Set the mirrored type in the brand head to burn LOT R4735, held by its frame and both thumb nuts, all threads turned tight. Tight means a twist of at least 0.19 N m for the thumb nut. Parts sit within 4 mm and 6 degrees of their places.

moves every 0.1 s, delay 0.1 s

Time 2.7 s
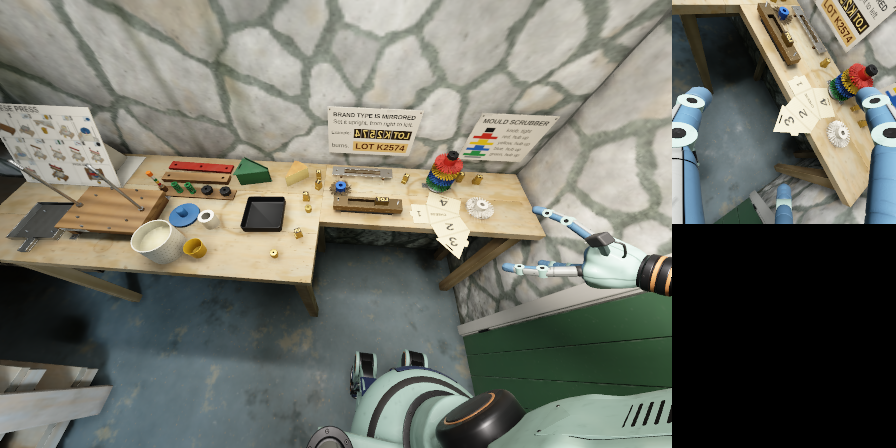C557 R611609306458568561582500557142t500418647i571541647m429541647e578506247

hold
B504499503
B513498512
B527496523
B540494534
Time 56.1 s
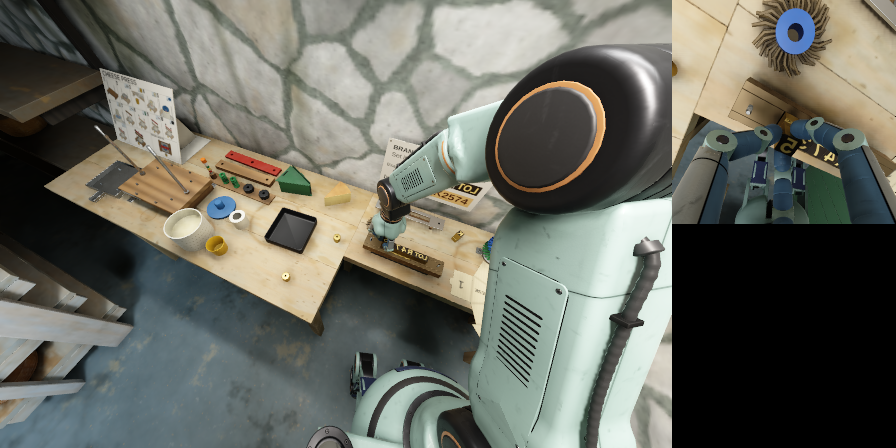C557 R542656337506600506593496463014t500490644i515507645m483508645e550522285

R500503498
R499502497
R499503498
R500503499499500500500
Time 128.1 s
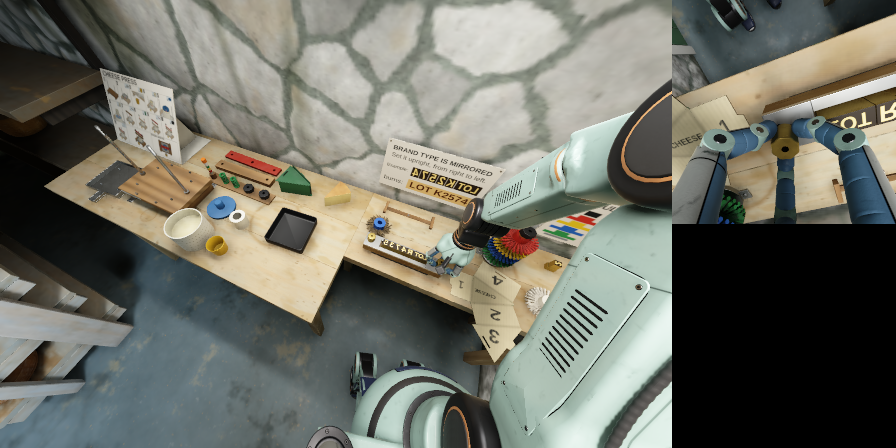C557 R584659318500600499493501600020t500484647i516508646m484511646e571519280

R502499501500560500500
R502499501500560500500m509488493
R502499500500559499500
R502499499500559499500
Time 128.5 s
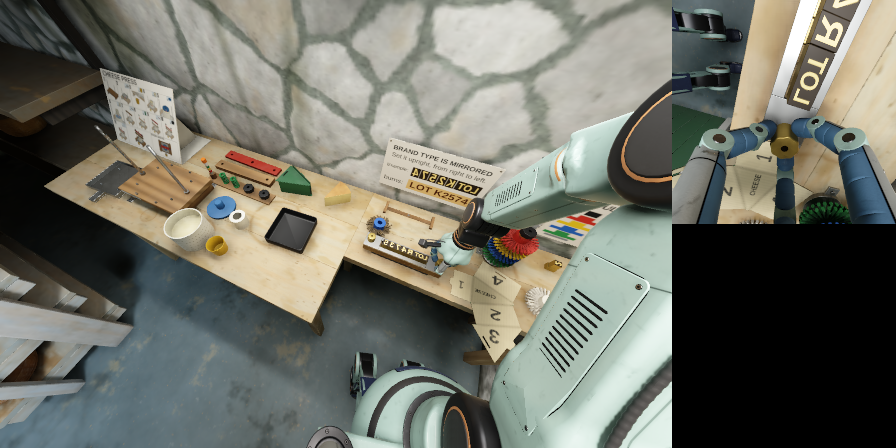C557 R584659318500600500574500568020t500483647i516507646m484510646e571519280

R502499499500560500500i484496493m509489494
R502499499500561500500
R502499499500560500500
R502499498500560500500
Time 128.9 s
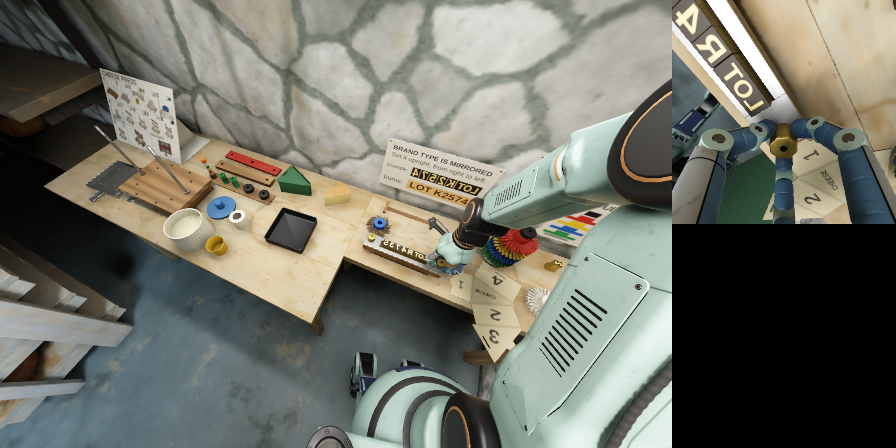C557 R584659318500600500599500485020t500483647i515507646m483509646e571520280

R501499498500561500500t500510495i489497495m508492495
R501499498499560500500t500504499i497499499m503498499
R500499498499552500500t500499500i502500500m500501500
R500499498500510499500t500497500i503502500m498502500
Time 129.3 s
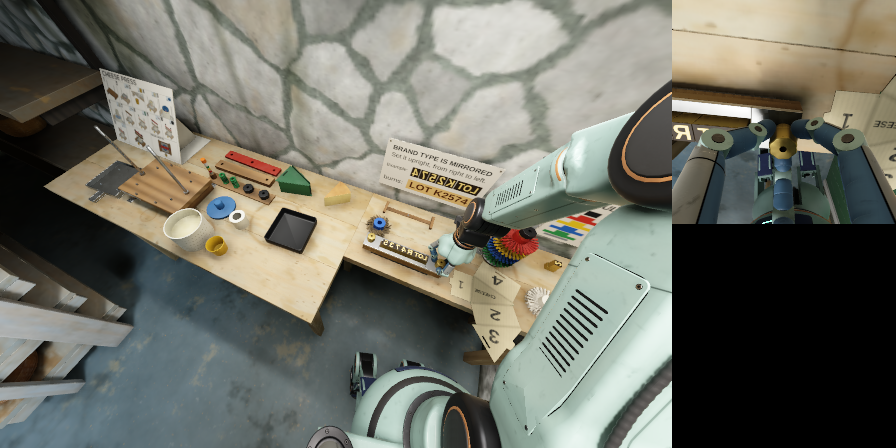C557 R584659318499600500552500414022t500482648i516508646m482510647e571520280

R500499499500466499500t500495500i504503500m496502500
R500500499500444500500t500494499i505504500m495503500
R500500500500440500500t500495498i503503500m498501500
R500500500500441500500t500498499
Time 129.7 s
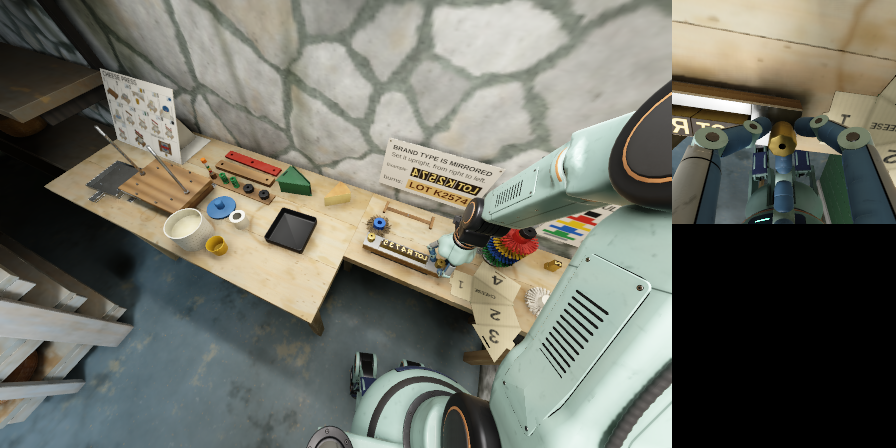C557 R584659318500600500585500448033t500475647i520511646m478512647e571519280

R500500500500441500500t500501500
R500500500500440500500
R500500500500440500500
R500500500499440500500
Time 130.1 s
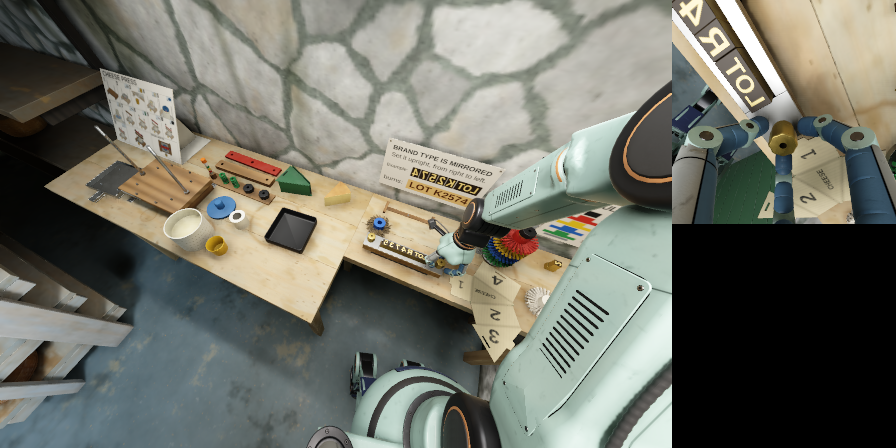C557 R584659318500600500594500533033t500475647i521512646m478512647e571519280

R500500500499440500500
R500500500500440501500
R500500500500440501500
R500500500500441500500
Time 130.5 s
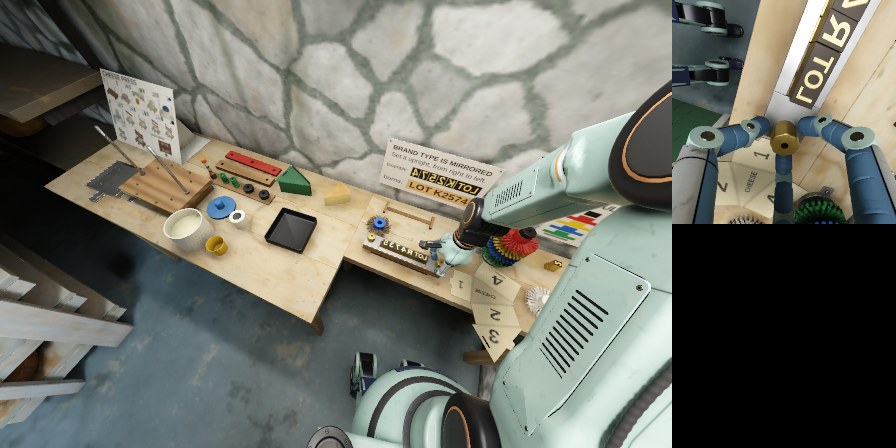C557 R584659318500600500532500595033t500475647i521512646m478512647e571519280

R500500500500440500500
R500500500500439500500
R500500500500440500500i502500501
R500500500500440500500
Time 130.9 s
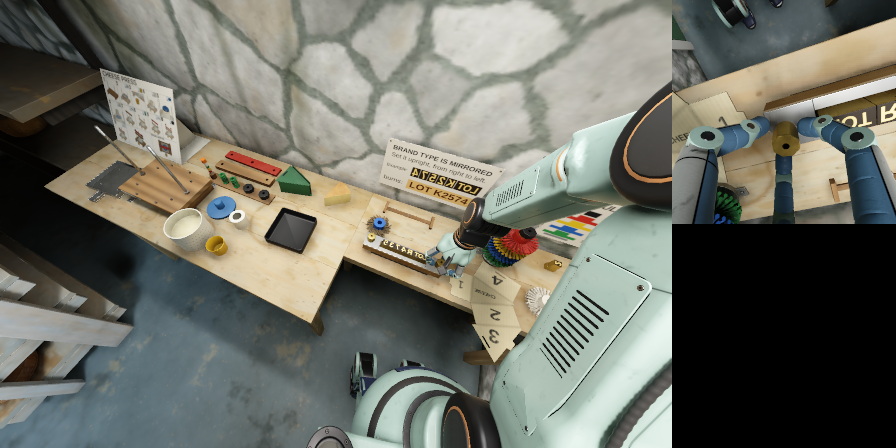C557 R584659318500600500446500584033t500475647i520512646m478512647e571519280

R500500500500440500500
R500500500500439500500
R500500500500441500500
R500500500500441500500
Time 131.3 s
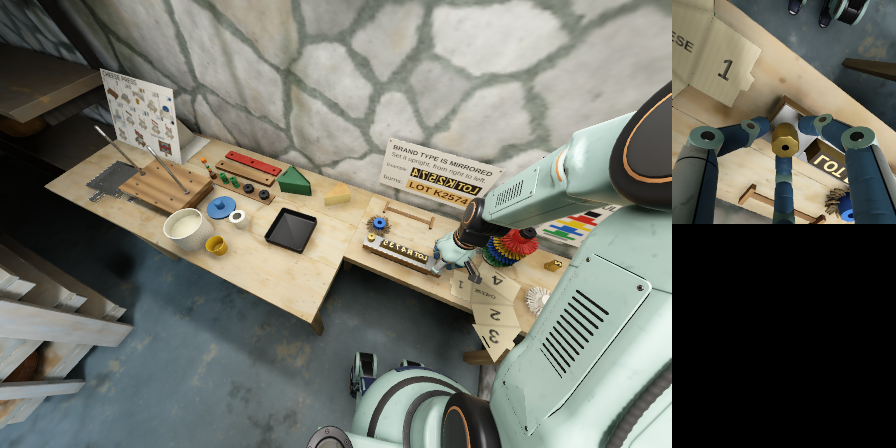C557 R584659318500600500401500510034t500475647i522512647m478512647e571519280

R500500500500440500500t500506500i495498500m504498500
R500500500500440500500
R500500500500444500500t500506500i495497500m504498500
R500500500500464500500t500506500i495497500m502499500
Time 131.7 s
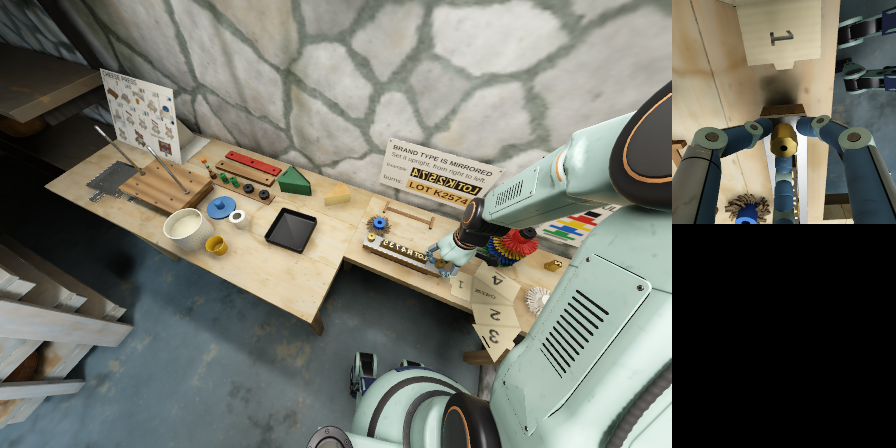C557 R584659318500600500429500430026t500480647i518510647m481511647e571519280

R500500500500487500500t500500499i495497500m501500500
Rt500503499i497498499m504499499
Rt500507497i493495496m509496496
R500501500500504500500t500510496i491494494m512494494
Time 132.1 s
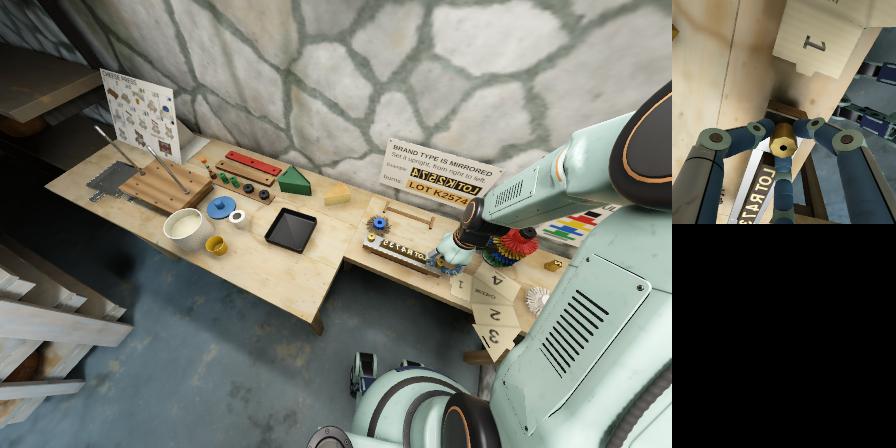C557 R584659318500600500446500416023t500481647i515509647m481510647e571519280

R500501500500525500500
R500500500500547500500m510493495
R500500500500558500500t500509496i490494495
R500500500500560500500t500510496i488493494m511491495
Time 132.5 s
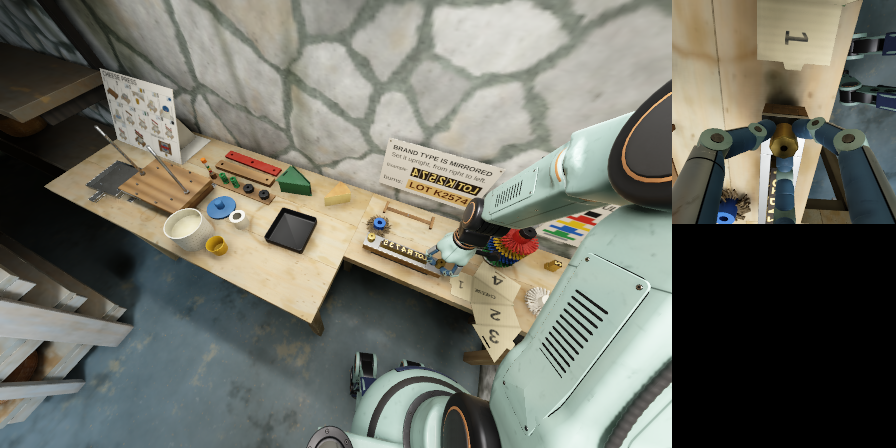C557 R584659318500600500413500450021t500482647i516509646m483511646e571519280

R500500500500560500500t500511495i487493493m512490494
R500500500500560500500i486492493m513489493
R501500500500560500500t500511495m512489493
R501500500500560500500
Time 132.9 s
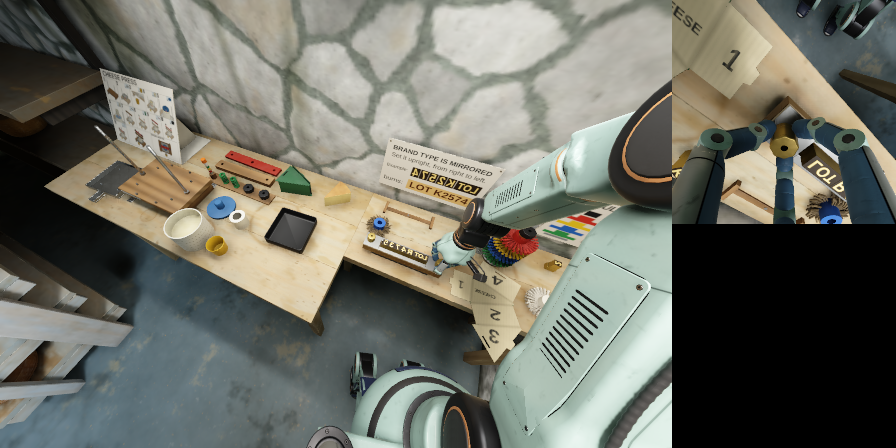C557 R584659318500600500407500536021t500483647i515509646m483511646e571519280

R501500501500560500500i486492492
R501500501500560500500
R501500500500560500500
R501500500500559500500
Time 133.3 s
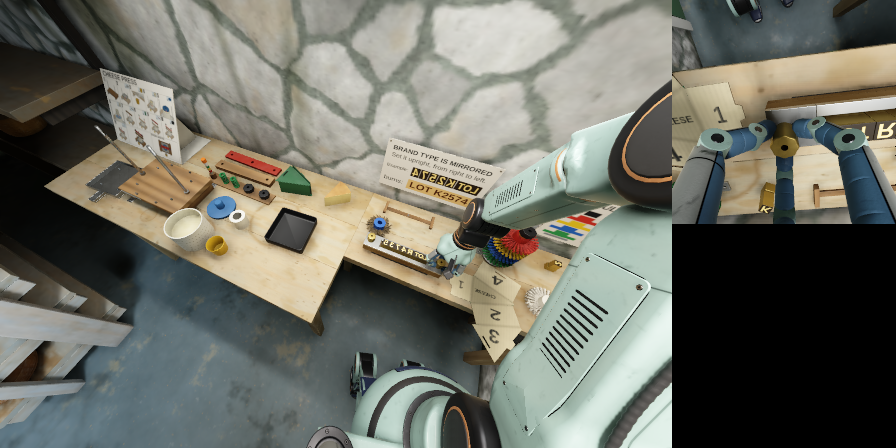C557 R584659318500600500471500596021t500483647i516509647m483511646e571519280

R502500500500560500500
R502500500500560500500
R501500500500560500500i484494493m510489494
R501500500500559500500
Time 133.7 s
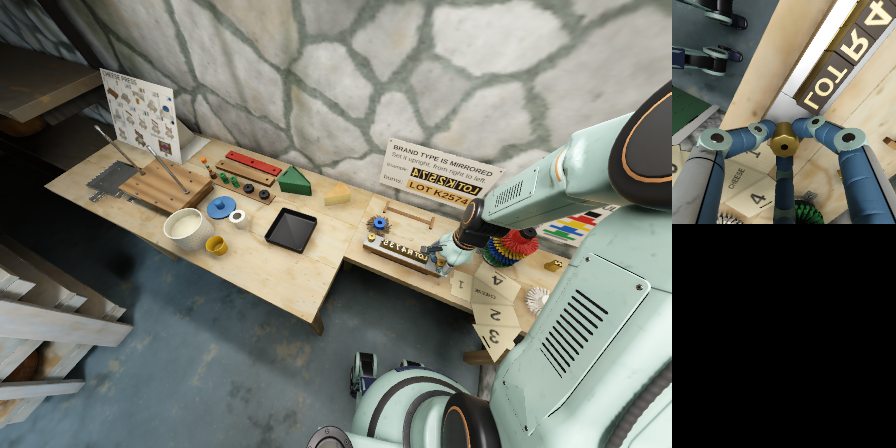C557 R584659318500600500556500583021t500482647i517508646m484510646e571519280

R502500499500560500500
R502500499499560500500
R501500499499560500500
R501500499500560500500
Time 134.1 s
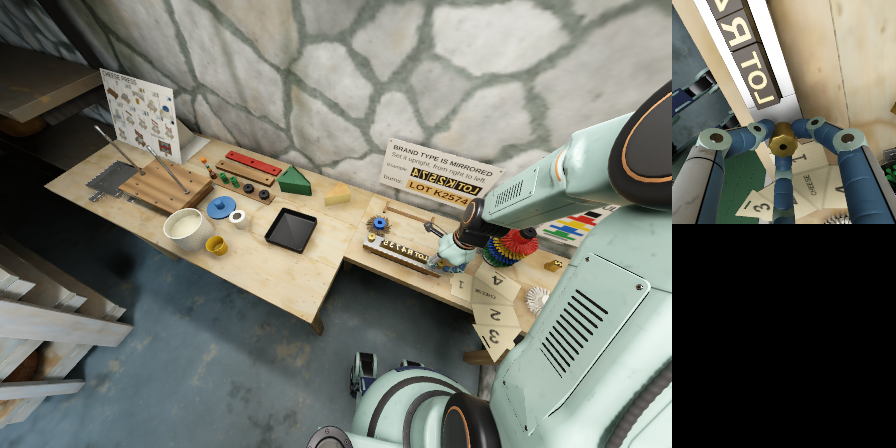C557 R584659318500600500600500508021t500482647i515508646m483509646e571520280

R501500499500560499500
R501500498500561499500t500509496i489496495m508492495
R500500498500561500500t500503499i497498499m503498499
R500500499500552500500t500499500i502500500m500501500
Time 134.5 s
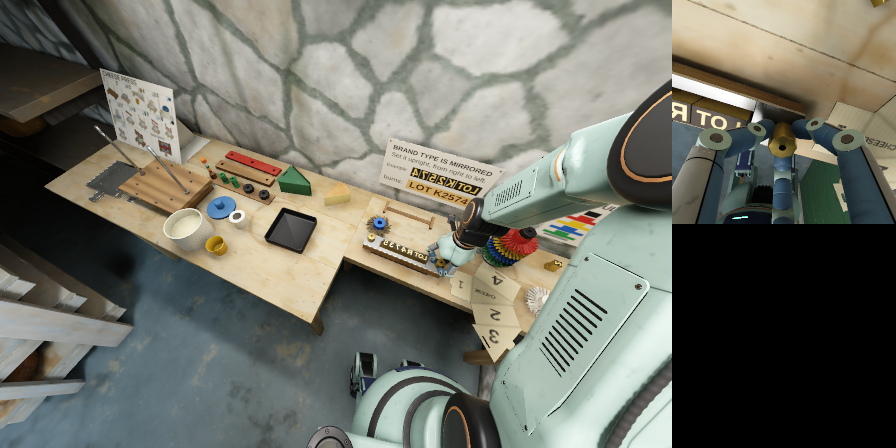C557 R584659318500600500568500426021t500481647i515508646m482508647e571519280

R500500499499510500500t500497500i503501500m498502500
R500500500500465500500t500496500i504503500m496502500
R500500500500444500500t500495500i505504500m496503500
R500500500500440500500t500497499m498502500
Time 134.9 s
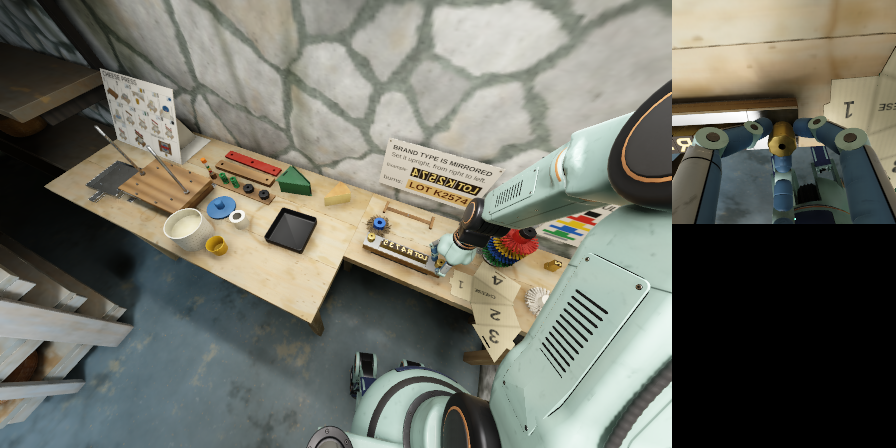C557 R584659318500600500571500430029t500477647i518510647m479511647e571519280

R500500500500440500500m500501500
R500500500500441500500
R500500500500440500500
R500500500500441501500t500501500
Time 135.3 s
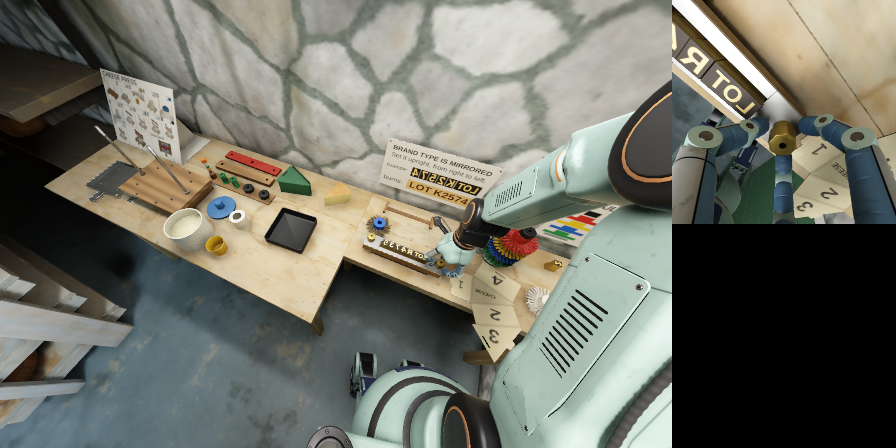C557 R584659318500600500599500512034t500475646i522512647m478512647e571519280

R500500500500440501500
R500500500500441500500
R500500500500439500500
R500500500500439500500
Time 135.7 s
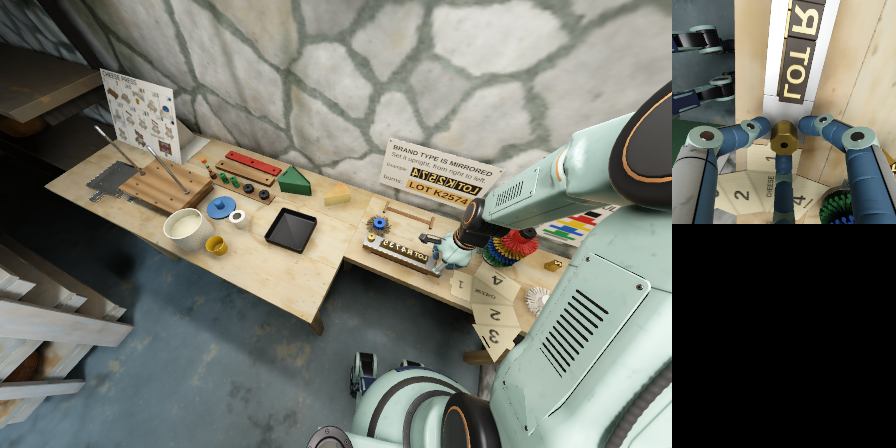C557 R584659318500600500553500585034t500476646i522513647m479512647e571519280

R500500500500441500500
R500500500500440500500
R500501500500441500500i502499500
R500501500500439500500
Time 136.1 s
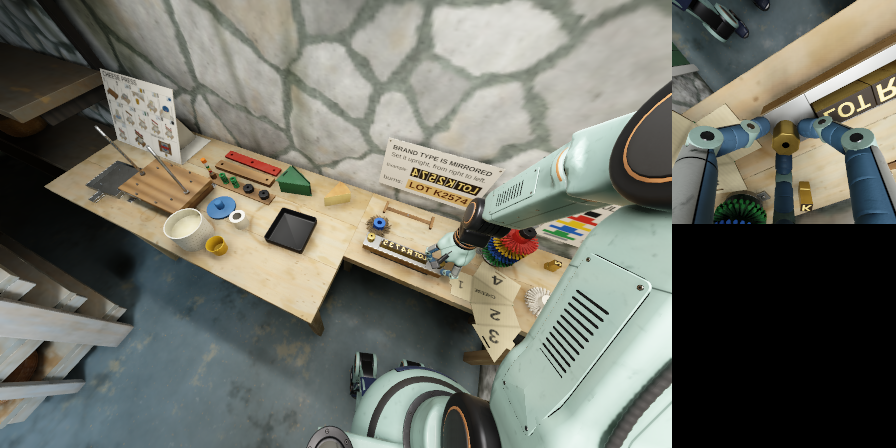C557 R584659318500600500467500594032t500476646i520512646m479512647e571519280

R500500500500440500500i502500501
R500500500500440500500i501500500
R500500500500440500500
R500500500500441500500
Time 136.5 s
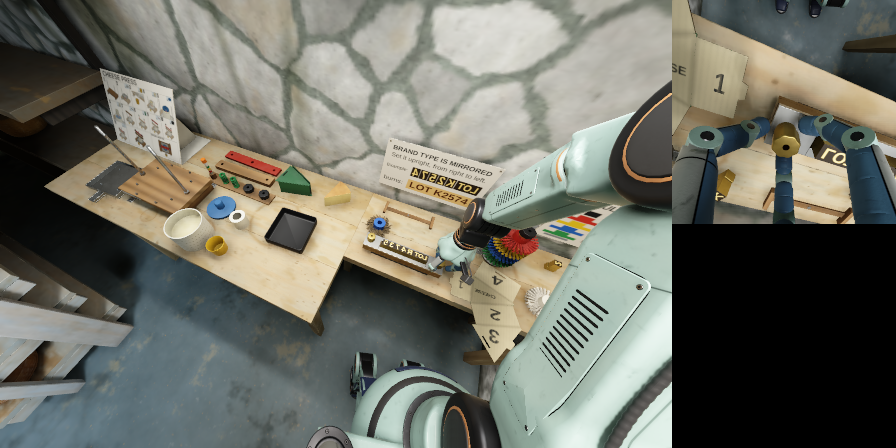C557 R584659318500600500405500532033t500476646i522512647m479512647e571520280

R500500500500440500500
R500500500500440500500t500504500i496498500m505498500
R500500500500441500500
R499500500500444500500t500504500i496498500m500501500
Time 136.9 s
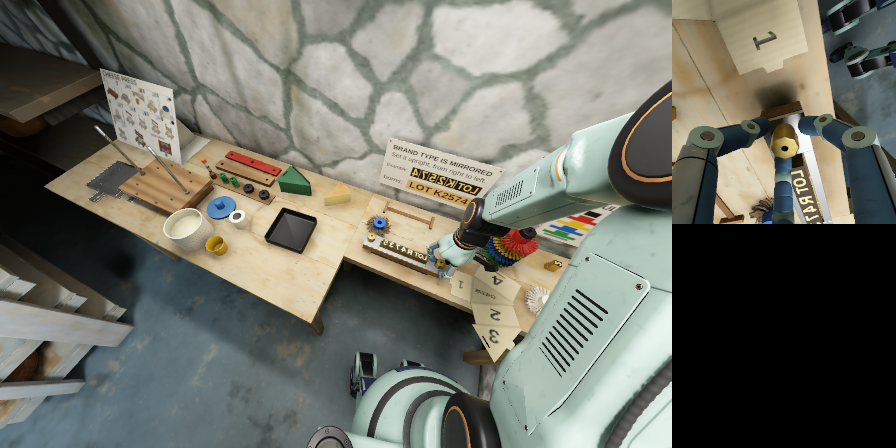C557 R584659318500600500416500446029t500478646i520511646m480510647e571520280

R500500500500465500500t500504500i496498500
R500500500500487500500t500502500i496498500
Rt500499500i496498500
Ri496498500
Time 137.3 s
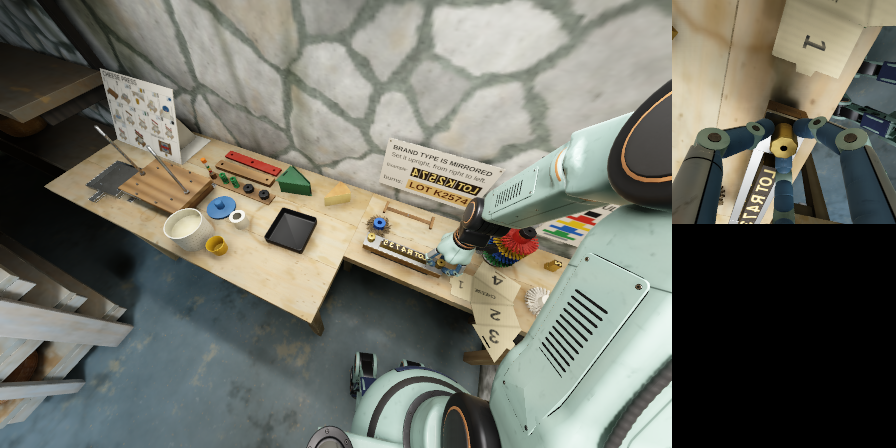C557 R584659318500600499446500416025t500480647i516509647m480511647e571520280

R500500500501504500500t500504498i497498498m504498498
R500500500501525500500t500507498i494497497m507496498
R500501500500548500500m506497498
R500501500499558500500t500505498i492497496m506496497
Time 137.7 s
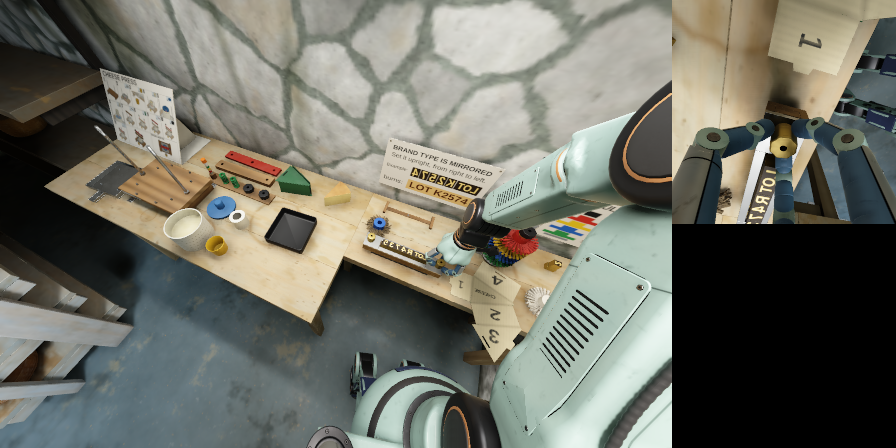C557 R584659318500600500426500433022t500482646i516507646m482511646e571519280

R500500500500559500500t500506497i490497495m507494496
R500500501500560500500t500507497i488496494m508493496
R500500501500560500500t500507497i487496494m509493495
R500500501500560500500t500508497i486495493m511492495
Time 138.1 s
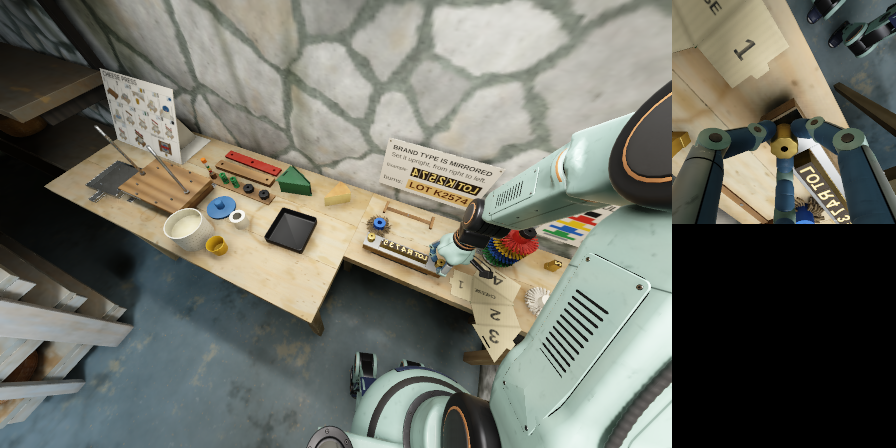C557 R584660318500600500401500515021t500483646i515507646m483511646e571520280

R500500501500561500500i485495492m511491494
R501500501500560500500
R501500501500559500500t500508496
R501500501500560500500i485497493
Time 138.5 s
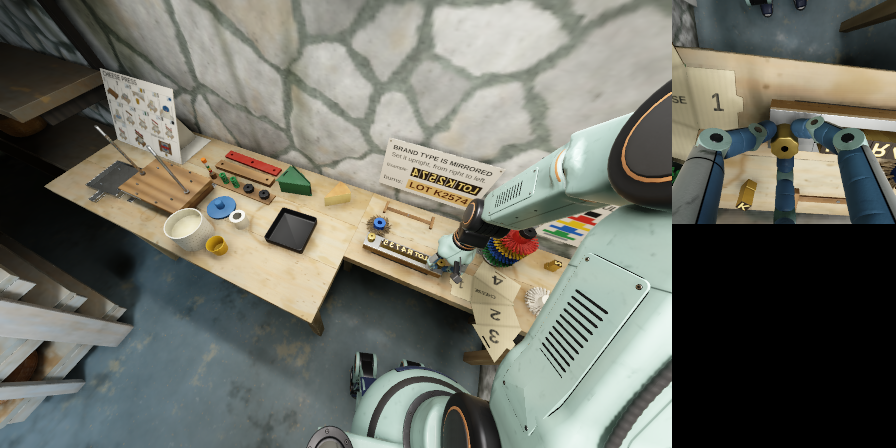C557 R584660318500600500450500587020t500483646i516507646m484511645e571519280

R502500501500560500500
R502500501500560500500
R502500501500561500500
R502500500500560500500
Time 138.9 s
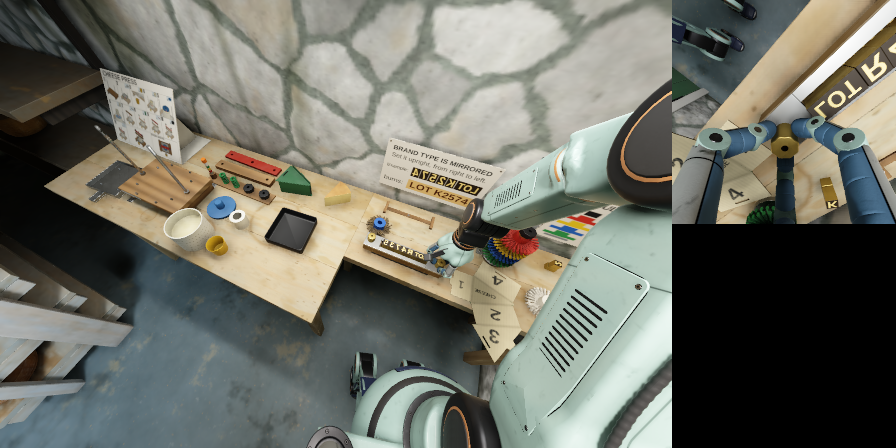C557 R584660318500600500537500593020t500483646i516507646m484511645e572520280

R503500500500560500500
R503500499500559500500i483498493m509492495
R502500499500560500500
R502500499499560500500
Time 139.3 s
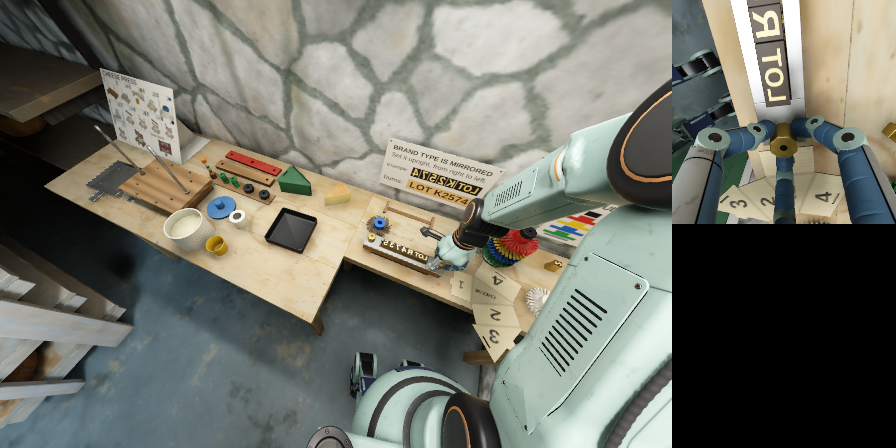C557 R584660318500600500596500529020t500482646i516506646m484510645e572520280

R502500498499560500500
R501500498500559499500
R501500498500560499500t501508497i488499495m508495496
R501499498500560500500t500503499i496500499m503498499
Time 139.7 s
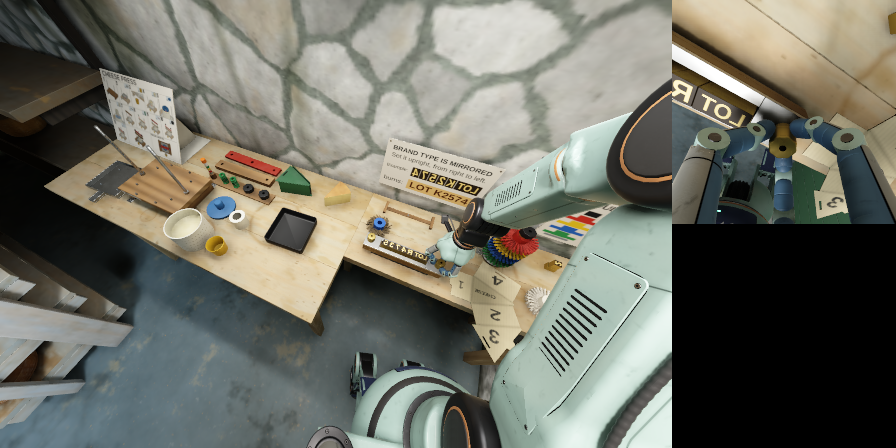C557 R584660318500600500583500444020t500482646i515507646m483510645e571520280

R500500498500553500500t500499500i501500500m500501500
R500500498499510500500t500497500i503501500m498501500
R500500499499465500500t500496500i503502500m497501500
R500500500500444500500
